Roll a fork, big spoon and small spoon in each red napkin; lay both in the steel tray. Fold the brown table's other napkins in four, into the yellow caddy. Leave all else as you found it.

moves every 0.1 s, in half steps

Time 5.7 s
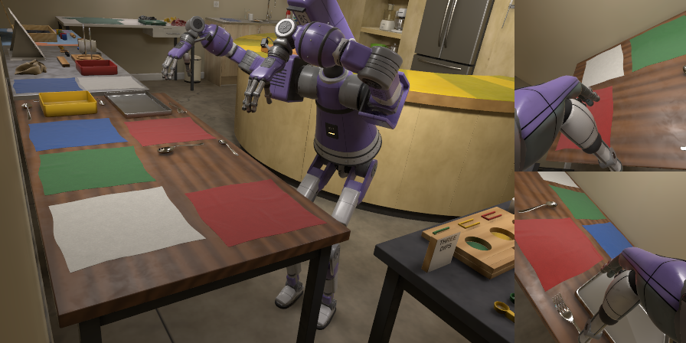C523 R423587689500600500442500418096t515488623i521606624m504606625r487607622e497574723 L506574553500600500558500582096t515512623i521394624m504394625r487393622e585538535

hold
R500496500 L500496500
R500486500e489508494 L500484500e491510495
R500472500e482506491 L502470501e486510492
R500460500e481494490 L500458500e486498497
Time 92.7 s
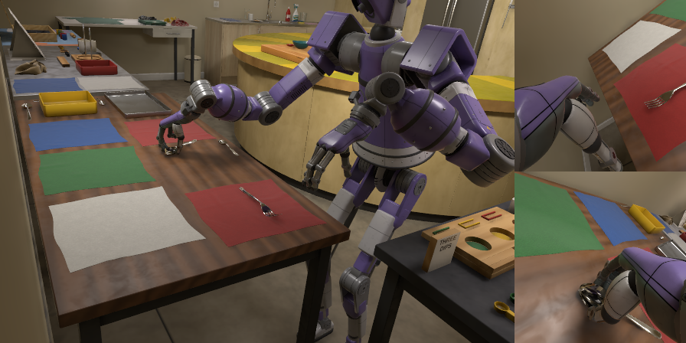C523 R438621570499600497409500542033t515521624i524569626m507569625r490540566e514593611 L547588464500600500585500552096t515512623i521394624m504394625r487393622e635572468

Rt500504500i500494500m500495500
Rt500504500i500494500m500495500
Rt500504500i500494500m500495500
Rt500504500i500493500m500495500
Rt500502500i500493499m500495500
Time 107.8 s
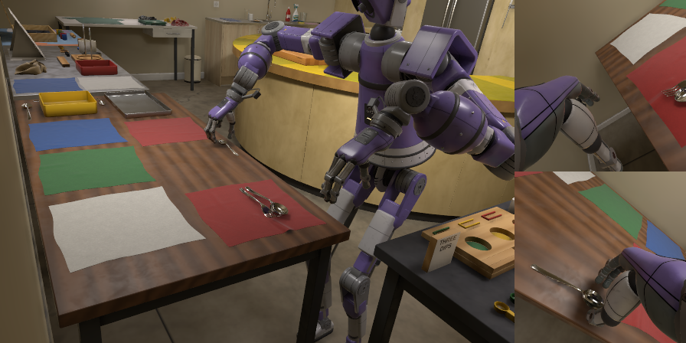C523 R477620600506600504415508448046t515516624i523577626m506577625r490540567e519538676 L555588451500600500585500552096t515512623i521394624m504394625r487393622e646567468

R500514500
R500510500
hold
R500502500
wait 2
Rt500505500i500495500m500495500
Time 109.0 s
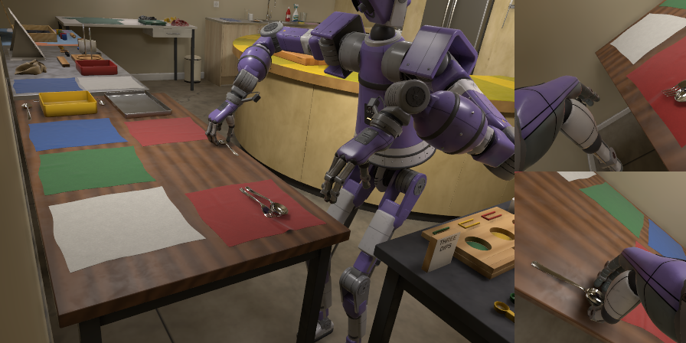C523 R477622600506600504415507448032t515522624i524569626m506569625r490540567e518539675 L555588451500600500585500552096t515512623i521394624m504394625r487393622e646567468

Rt500504500i500494500m500495500
Rt500504500i500494500m500495500
Rt500504500i500493499m500495500
Rt500499500i500499499m500495500
Rt500504499i500497499m500499499r500500499
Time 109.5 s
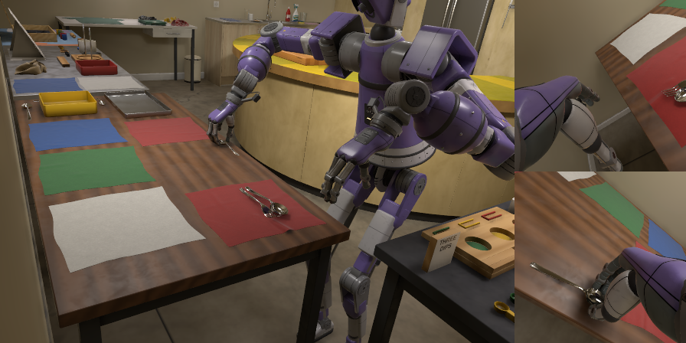C523 R477622600506600504415507448024t515523625i524563626m506562626r490540567e518539675 L555588451500600500585500552096t515512623i521394624m504394625r487393622e646567468

Rt501510498i499496499m500499499r500500497
hold
Ri499495499m500498499r500500497
Rr500500497
Rr500500497
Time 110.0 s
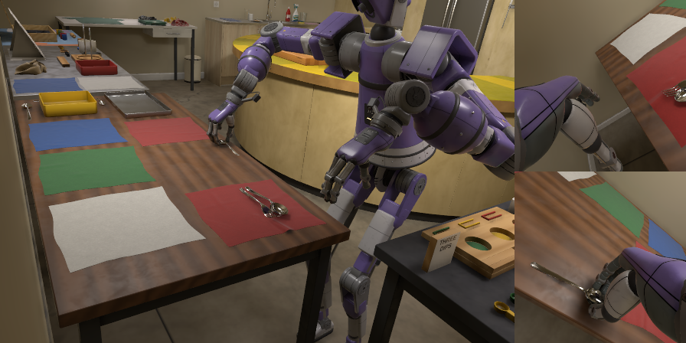C523 R477622600506600504415507448023t515525624i524563626m506563625r490540563e518539675 L555588451500600500585500552096t515512623i521394624m504394625r487393622e646567468

Rr500500497
hold
Rr500501498
hold
hold
Rr500501499
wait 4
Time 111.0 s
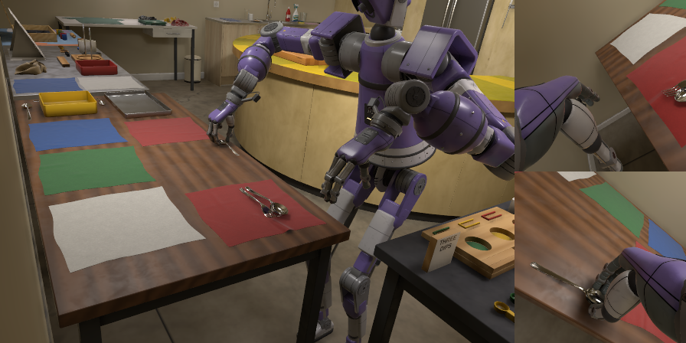C523 R477622600506600504415507448023t515525624i524563626m506563625r490542558e518539675 L555588451500600500585500552096t515512623i521394624m504394625r487393622e646567468

R500498500
R500494500
R498490499
R496484498t500503500i500497500m500498500r500500499
R497482496t499497501i501500500m500500501r500498508
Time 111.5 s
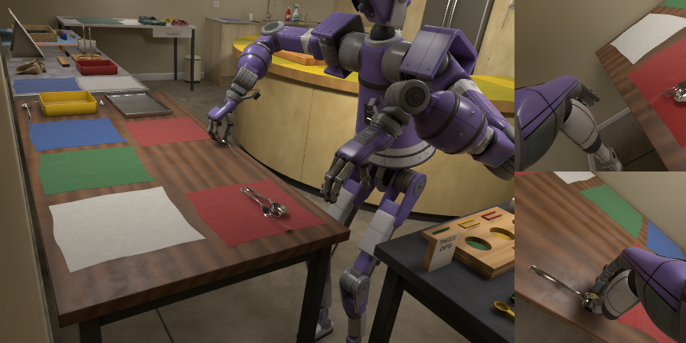C523 R477620600506600504415507448011t516533623i523558625m506561624r490542558e519538676 L555588451500600500585500552096t515512623i521394624m504394625r487393622e646567468

R497488496t499500501i501497500m500497501
R499496497t499502501i500497501m500497501r500499507
Rm500496501
R500500500t500504500i500495500m500495500
Rt500505500m500494499
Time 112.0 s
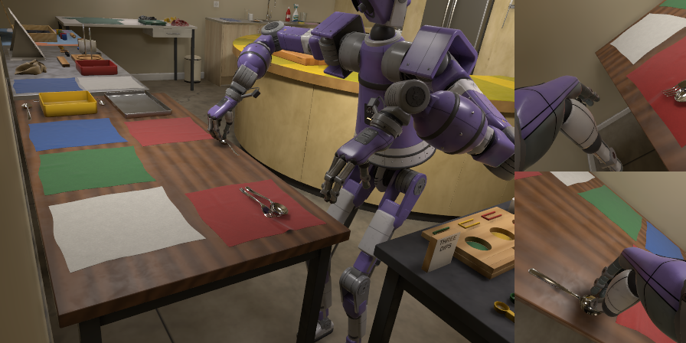C523 R476618600506600504415507448003t515535624i524553626m506555626r490540566e519538676 L555588451500600500585500552096t515512623i521394624m504394625r487393622e646567468

Rt500501500i500499500m500499500
R503500504498500504500t500494500i500510500m500510500
R506500506496500507500t500487500i501517500m500516500
R508500506495500509500t500484500i500519500m500518500
R508500506494500508500t500486500i500515500m500514500
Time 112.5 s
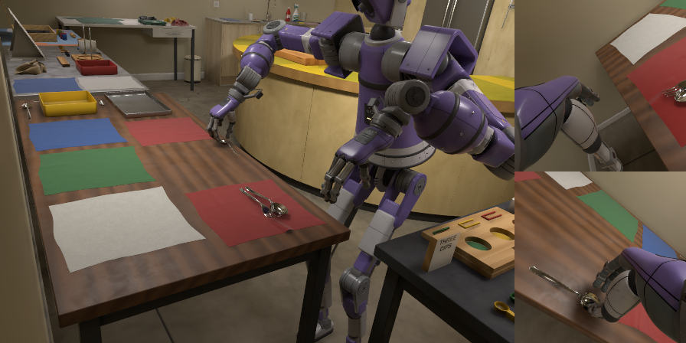C523 R477618601501600501415502448032t515523624i524570626m506571625r490540566e521537677 L555588451500600500585500552096t515512623i521394624m504394625r487393622e646567468

R505498503494500506500i499509500
hold
hold
hold
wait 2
R500504500
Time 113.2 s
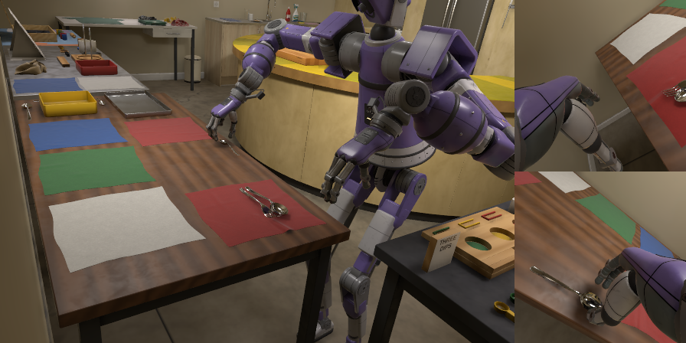C523 R478618601499600499415499448044t515517624i523576626m506576625r490540566e522536678 L555588451500600500585500552096t515512623i521394624m504394625r487393622e646567468

R500508500
R500512500
R500512500
R500512500
R500510500
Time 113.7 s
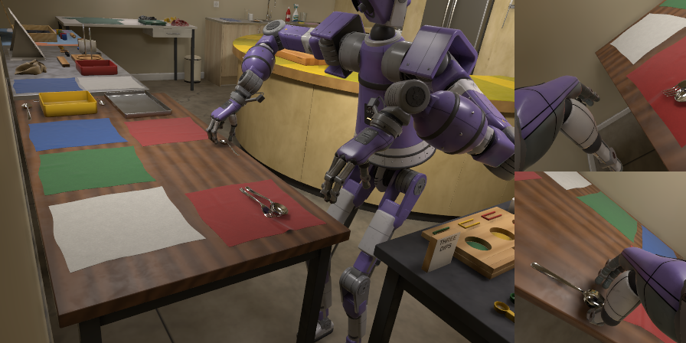C523 R478621601499600499415499448044t515517624i523576626m506576625r490540566e521537677 L555588451500600500585500552096t515512623i521394624m504394625r487393622e646567468

R500508500
R500506500
R500504500
R500504500
hold
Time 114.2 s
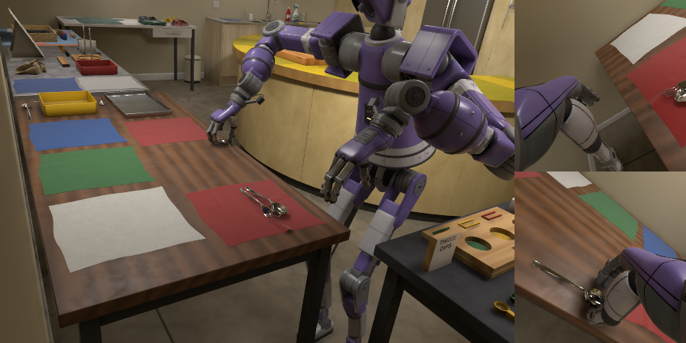C523 R478622601499600499415499448044t515517624i523576626m506576625r490540566e520538677 L555588451500600500585500552096t515512623i521394624m504394625r487393622e646567468

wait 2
Rt500506500i500494500m500495500
hold
Rt500506500i500494500m500495500
Rt500505500i500494500m500495500
Rt500504500i500494500m500495500
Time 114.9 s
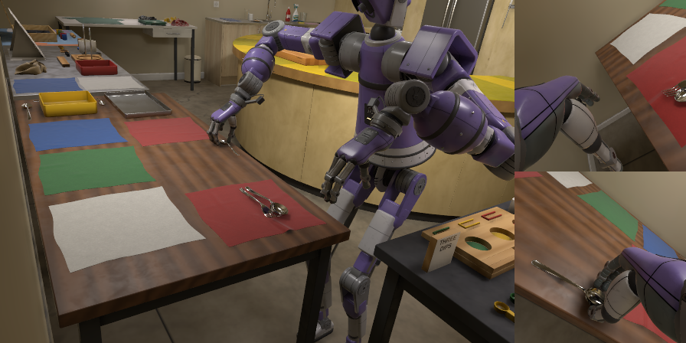C523 R478622601499600499415499448033t515523624i523569626m506571625r490540566e520538677 L555588451500600500585500552096t515512623i521394624m504394625r487393622e646567468

Rt500504500i500494500m500495500
Rt500505500i500494500m500495500
Rt500505500i500494500m500495500
Rt500506500i500493500m500495500
Rt500506500i500493500m500495500
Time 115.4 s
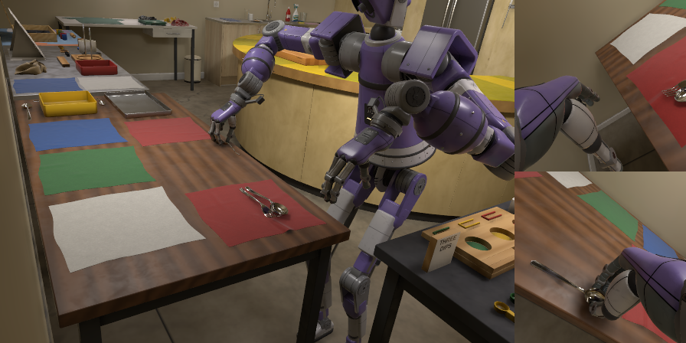C523 R478622601499600499415499448017t515528625i524559626m506562625r490540566e520538677 L555588451500600500585500552096t515512623i521394624m504394625r487393622e646567468

Rt500506500i500493500m500495500
Rt500506499i500493499m500495500
Rt500507499m500495500
Rt500506500i500498499m500495500
R500502500t500505500m500495500
